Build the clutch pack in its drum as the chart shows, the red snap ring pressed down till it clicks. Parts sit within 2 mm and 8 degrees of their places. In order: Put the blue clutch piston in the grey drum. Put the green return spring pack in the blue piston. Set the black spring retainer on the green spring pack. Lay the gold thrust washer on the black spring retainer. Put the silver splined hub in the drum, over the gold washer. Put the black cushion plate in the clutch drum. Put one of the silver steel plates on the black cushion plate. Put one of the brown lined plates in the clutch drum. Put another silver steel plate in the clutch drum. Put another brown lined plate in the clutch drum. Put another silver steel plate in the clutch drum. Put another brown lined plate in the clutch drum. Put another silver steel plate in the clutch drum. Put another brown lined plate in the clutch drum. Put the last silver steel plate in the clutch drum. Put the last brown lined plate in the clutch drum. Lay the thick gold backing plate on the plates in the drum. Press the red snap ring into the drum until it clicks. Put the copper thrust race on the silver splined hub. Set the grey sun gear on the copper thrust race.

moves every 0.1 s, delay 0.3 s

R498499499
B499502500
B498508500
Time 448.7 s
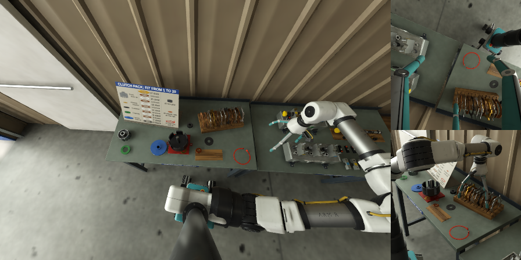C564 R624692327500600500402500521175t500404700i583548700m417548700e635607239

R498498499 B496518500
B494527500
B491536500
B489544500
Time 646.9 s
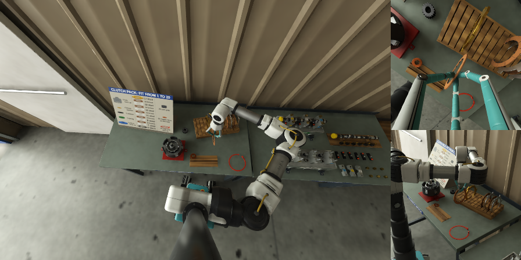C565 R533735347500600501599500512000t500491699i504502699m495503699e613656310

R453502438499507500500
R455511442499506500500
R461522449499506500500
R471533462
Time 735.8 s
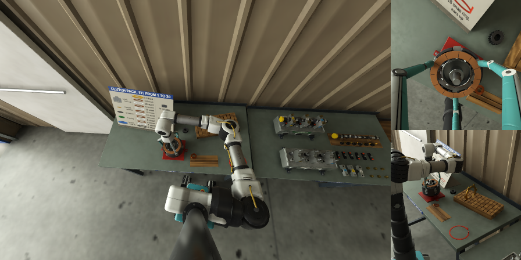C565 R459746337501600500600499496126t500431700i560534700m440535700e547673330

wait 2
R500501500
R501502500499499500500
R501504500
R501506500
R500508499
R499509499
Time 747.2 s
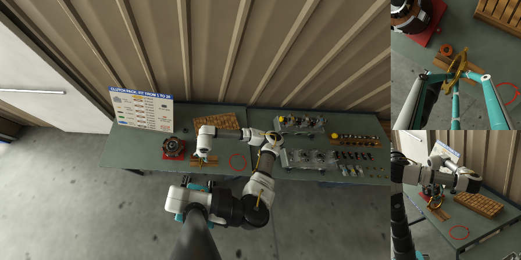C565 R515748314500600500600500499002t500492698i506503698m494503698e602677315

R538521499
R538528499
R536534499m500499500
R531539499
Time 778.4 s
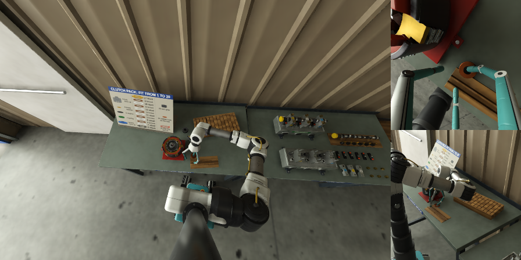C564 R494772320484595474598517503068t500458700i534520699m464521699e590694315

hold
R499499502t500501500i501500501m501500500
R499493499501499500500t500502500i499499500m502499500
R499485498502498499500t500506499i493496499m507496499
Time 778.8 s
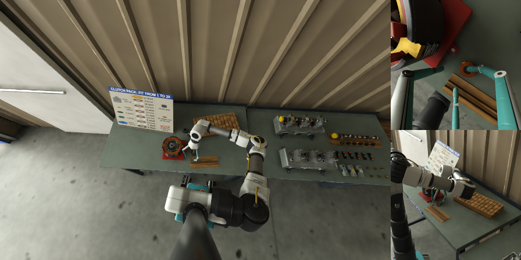C565 R493772324484595474598517503069t500458700i534520699m464521699e589693316

R500482500505495498500t500511498i486492497m513492498
R502485504509492496500t500514497i483490496m516490496
R503492508513488494500t500497501i505503501m496502501
R504497510515486493500
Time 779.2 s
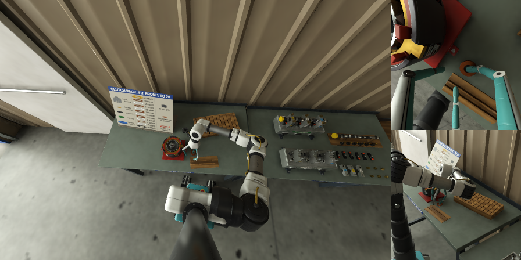C565 R494769324485596475598517505053t500465699i527516698m472516698e589691316

R504499510516485493500
R505501509515486493500
R504504508513488494500
R503508506510491495500
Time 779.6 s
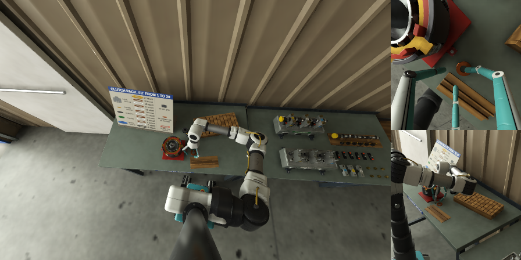C565 R495767327492599485598510518059t500463699i530518699m469517699e587688319

R501508504
hold
hold
hold
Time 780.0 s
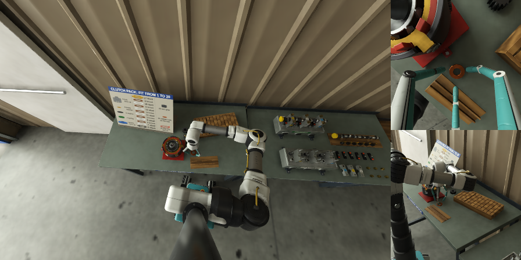C565 R497769331499600498595501530061t500463700i532518699m468518699e585684321

R499500499
hold
hold
hold
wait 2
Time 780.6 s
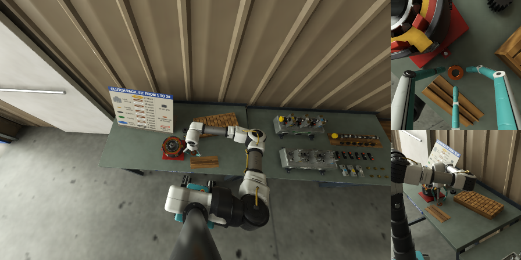C565 R498770331500600500595500532061t500463700i532518699m468518699e585684321

R499500500
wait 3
R499505499
R498511499
R498515499
R498514499
R499510499
hold
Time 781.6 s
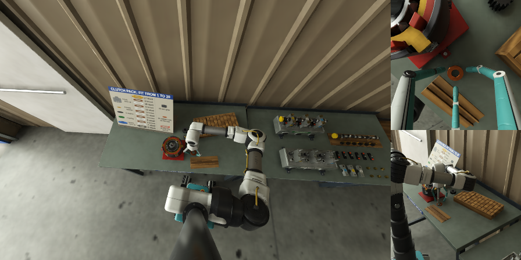C565 R498772331500600500595500532061t500463700i532518699m468518699e584685321

hold
hold
R499499499
R499498498t500503500i498499500m502499500
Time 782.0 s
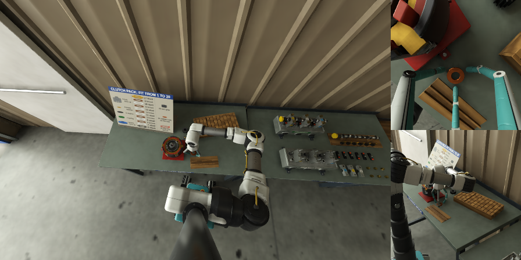C565 R497775331500600500595500532061t500463699i532519699m468518699e584686321

R499497498t500508500i493496500m507496500
Rt500512500i490494500m510494500
Rt500512500i490494500m510494500
Rt500512500i490494500m510495500
Rt500501500i499499500m501500500
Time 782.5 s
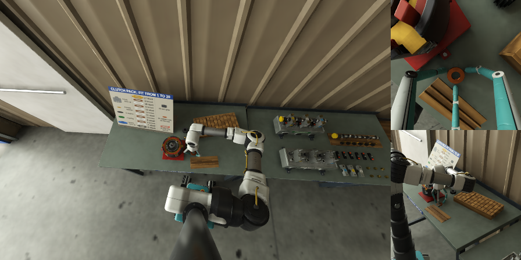C565 R498775331500600500595500532046t500471700i526515699m474515699e584686321

Rt500507498i492495498m508495498
Rt500507497i489493496m512493496
Rt500509497i487493496m513493496
Rt500510497i486492495m515492495
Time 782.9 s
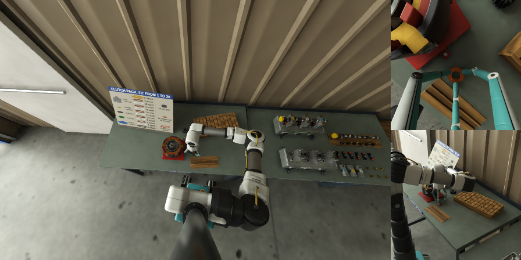C564 R497774331500600500595500532033t500479699i521512700m479512700e584686321

Rt500511497i484491495m516491495
Rt500512497i483491495m517490495
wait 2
R499500500
R499498500
R499494500
R499487499
R498475499
R496462499
R490448501
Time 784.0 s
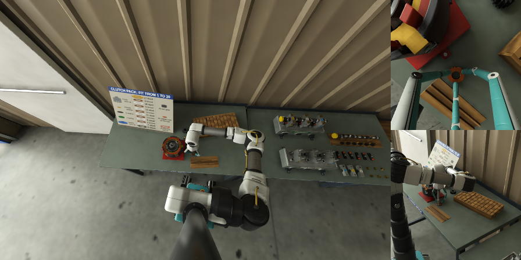C565 R497773331500600500595500532033t500479699i521512700m479512700e584685321

R483437502
R474432503
R464431504
R454436505
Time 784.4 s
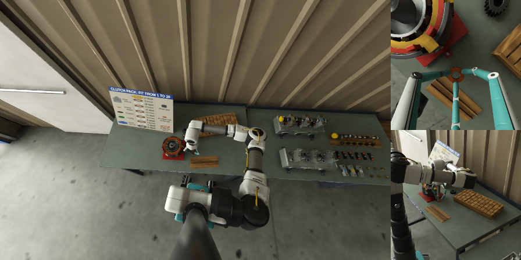C565 R496760331500600500595500531033t500479699i521512700m479512700e583679323

R446442507
R439449508
R435455509
R434469508
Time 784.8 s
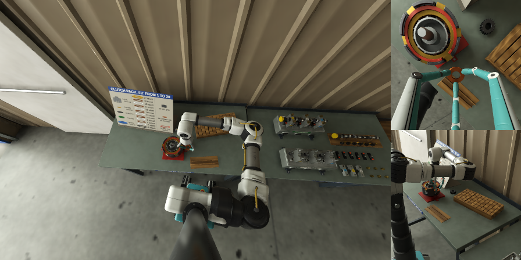C565 R484741333500600500595500532033t500479699i521512700m479512700e572669329

R438484508
R454502505e458504499
R471513503
R487514501
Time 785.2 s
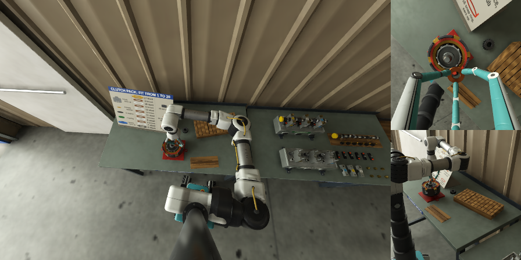C565 R465730336501600499595499532033t500479699i521512700m479512700e553663332

hold
R499504499501500501500
hold
hold
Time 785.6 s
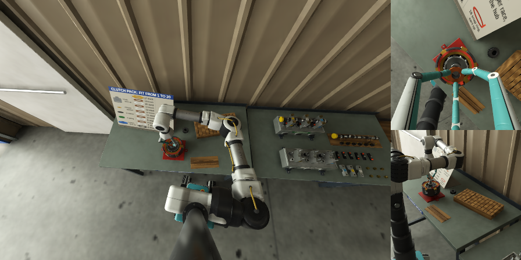C565 R459734337501600499595499532033t500479699i521512700m479512700e547666332

hold
R499501499
R499502499
R499504499
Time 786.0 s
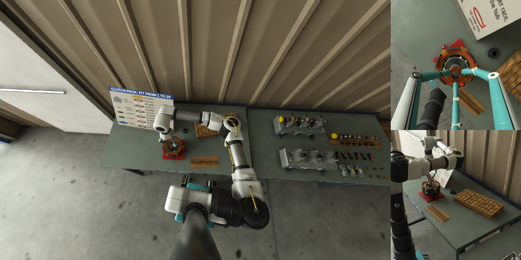C565 R459734337500600500595500532033t500479699i521512700m479512700e548666331

R500505499501500499500
R500508499
R500511499
R499516499
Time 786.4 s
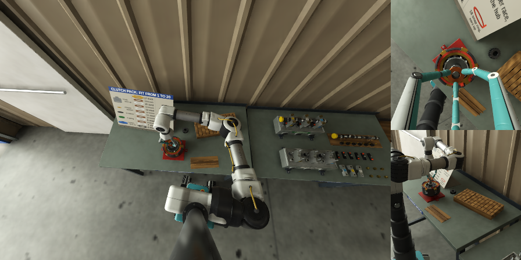C565 R459736337500600500595500532033t500479699i521512700m479512700e547667331

R499520499
R499522499
R499520499
R499514499
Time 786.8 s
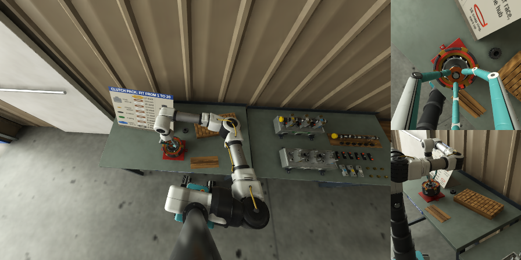C565 R459740337501600501595499532033t500479699i521512700m479512700e547669331

hold
hold
hold
Ri484491494m517491494
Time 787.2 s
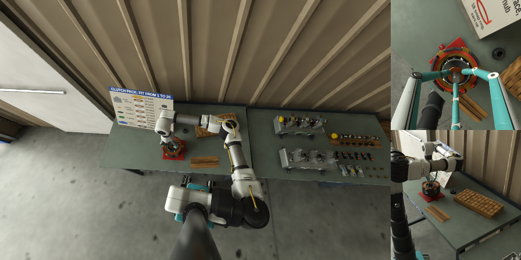C565 R459745337501600501595499532033t500480699i521512700m479512700e547671331

Rt500505498i490494496m510494496
Rt500493500i501501499m499501499
Rt500486501i509505500m491505500
Rt500484501i511507500m489507500
Ri509505501m490506501
Rt500497500i503502500m496502500
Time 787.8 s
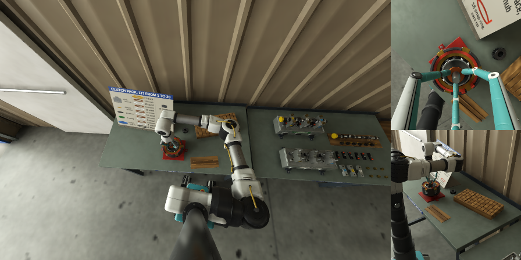C565 R459745337501600501595499532035t500477698i521512699m479512699e547671331

hold
R500498500t500497500i503502500m498501500
R502489504t500496500i504502500m497502500
R505481511t500497500
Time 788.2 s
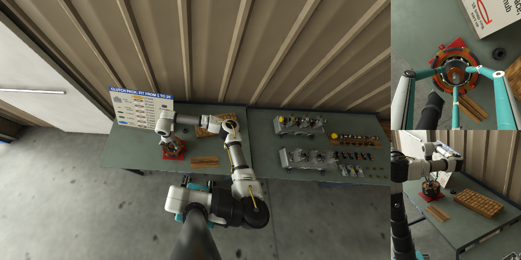C565 R459745337501600501595499532060t500463700i531518699m468518699e547671331

R514481528500499500500
R522489545
R529498559499498500500
R532505565
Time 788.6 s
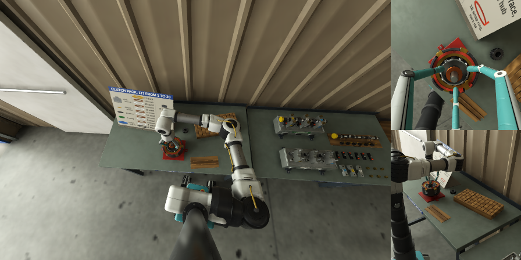C565 R460742339501600501595499532067t500460699i535520699m466520699e548670331

R533512567
R533520565500498501500
R530532560
R527544552
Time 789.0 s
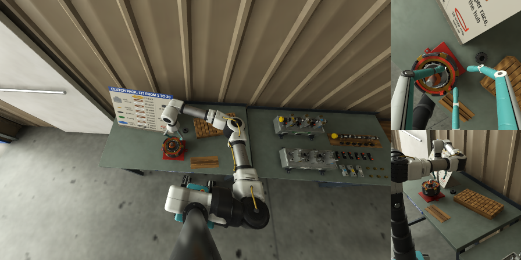C565 R469742358501600500594499533067t500460699i535520699m465520699e554668331

R520555540501499500500
R514560528
R508554516
R504543508
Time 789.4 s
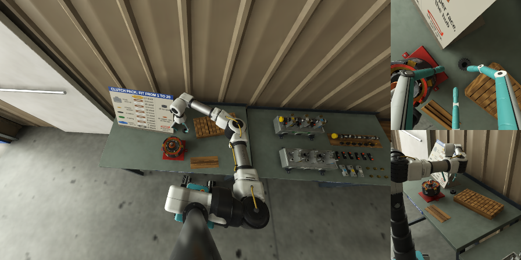C565 R478754375500600499594500535067t500460699i535520699m465520699e554672330

R501527503
hold
hold
R499501499
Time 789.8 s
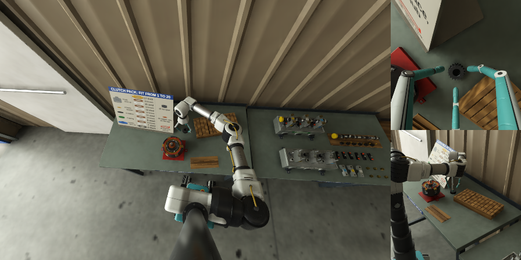C565 R480768380500600500594500535067t500460699i535520699m465520699e552679329

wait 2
R499505499
R499511499
R499514499
R499514500
